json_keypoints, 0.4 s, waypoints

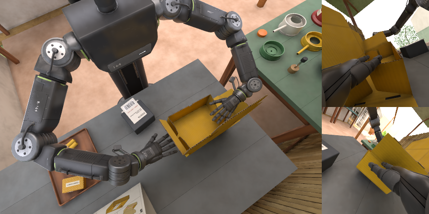R 467 -99 112, -1 20 -98, -2 98 20, 40, tips 58 74 73, 29 123 78, 5 131 84, -19 124 79, -41 104 69. L 448 235 38, -16 -63 -76, -34 76 -56, 40, tips 58 -74 72, 29 -122 79, 5 -131 83, -19 -123 80, -43 -103 69. Base. Camera 577 -101 800, -35 16 -92, 53 85 -6
{"right": {"points": [467.8, -123.2, 230.0, 467.5, -128.5, 106.4, 466.1, -69.6, 118.5], "thumb": [57.5, 74.0, 73.0], "index": [29.1, 122.8, 78.2], "middle": [4.6, 130.7, 83.8], "ring": [-18.9, 123.7, 79.4], "little": [-41.3, 104.0, 68.6]}, "left": {"points": [466.3, 311.0, 128.7, 437.3, 258.0, 20.7, 457.8, 212.3, 54.6], "thumb": [57.9, -73.5, 72.2], "index": [28.6, -122.2, 79.0], "middle": [4.8, -131.0, 83.4], "ring": [-18.9, -123.2, 80.0], "little": [-43.0, -103.3, 69.1]}, "base": [0.0, 0.0, 0.000]}

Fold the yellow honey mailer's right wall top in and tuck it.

{"right": {"points": [467.9, -110.6, 228.3, 468.0, -116.4, 104.5, 466.5, -55.3, 117.3], "index": [28.7, 122.7, 79.1], "middle": [4.6, 135.3, 74.3], "ring": [-19.3, 123.6, 78.8], "little": [-42.0, 103.6, 68.8]}, "left": {"points": [468.2, 308.2, 120.5, 434.7, 255.7, 13.7, 455.8, 210.3, 46.1], "thumb": [55.8, -74.6, 73.2], "index": [28.5, -123.1, 77.7], "middle": [4.8, -132.2, 81.1], "ring": [-18.8, -124.0, 78.8], "little": [-43.7, -98.7, 73.8]}}
